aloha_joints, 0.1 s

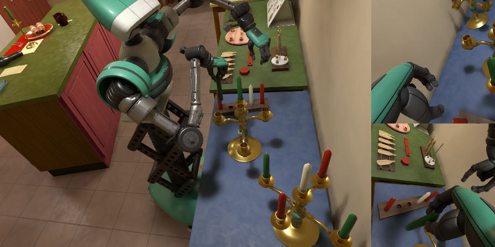R joints 47 16 -54 132 41 -98 28, 305 77 321, 0 1 -100, 59 81 1, 11, tips 15 34 124, 24 60 125, 7 60 125, -10 42 56, -22 42 51. L joints 111 64 -106 114 92 -51 10, 480 166 344, 0 0 -100, -76 65 0, 36, tips 15 -21 124, 23 -72 126, 6 -72 125, -10 -40 66, -22 -39 59. Torso joints 342. Base. Camera 503 -861 1022, -29 65 -70, 96 20 -22
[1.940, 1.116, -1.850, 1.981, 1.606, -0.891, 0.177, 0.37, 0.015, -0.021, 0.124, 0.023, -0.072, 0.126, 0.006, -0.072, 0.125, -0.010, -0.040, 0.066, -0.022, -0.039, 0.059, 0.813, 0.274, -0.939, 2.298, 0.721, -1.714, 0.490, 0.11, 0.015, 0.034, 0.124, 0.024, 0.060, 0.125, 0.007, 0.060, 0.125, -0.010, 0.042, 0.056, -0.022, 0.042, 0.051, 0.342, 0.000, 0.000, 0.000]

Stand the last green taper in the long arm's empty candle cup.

[1.940, 1.115, -1.850, 1.980, 1.605, -0.892, 0.178, 0.37, 0.015, -0.021, 0.124, 0.023, -0.072, 0.126, 0.006, -0.072, 0.125, -0.010, -0.040, 0.066, -0.021, -0.039, 0.059, 0.854, 0.372, -0.823, 2.410, 0.840, -1.807, 0.565, 0.00, 0.017, 0.057, 0.115, 0.022, 0.050, 0.121, 0.006, 0.049, 0.120, -0.010, 0.042, 0.056, -0.022, 0.042, 0.051, 0.342, 0.000, 0.000, 0.000]
